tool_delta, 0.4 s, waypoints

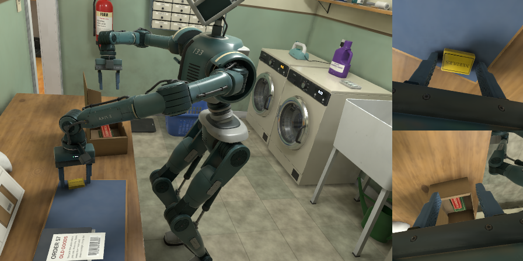R -319 503 1316, 13 94 -30, 93 0 37, 60. L -297 636 804, -1 100 0, -90 -1 -43, 66. Base. Camera 1463, 6 45 89, 99 -14 0

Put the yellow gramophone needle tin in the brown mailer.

L501500499500500500477 B500500500
